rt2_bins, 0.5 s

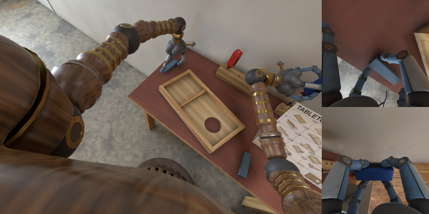R 756 -467 284, 26 -97 -2, -67 -19 72, 57, tips 0 -38 177, 37 0 177, -1 38 177, -38 1 177. L 866 258 24, 0 0 -100, -32 -95 0, 50, tips 0 35 179, 143 0 160, 0 -35 179, -142 0 161. Base. Camera 97 25 876, 40 18 -90, 41 -91 0

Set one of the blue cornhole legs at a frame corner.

0 128 128 128 128 128 128 201 127 127 128 128 128 128 128 128 128 128 128 128 128 128 124 128 128 128 196 128 125 128 127 128 130 128 131 128 128 128 128 128 128 128
